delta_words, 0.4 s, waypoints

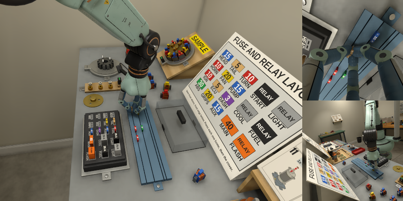R -21 482 493, -7 100 -2, 97 7 22, 0, tips 0 -10 146, 5 4 143, -4 4 144. Base. Camera 520, 6 66 75, 100 -9 0

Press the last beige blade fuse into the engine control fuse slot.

R left 49 up 39 near 41 open 51t500536470i464478458m536477456 B500500500
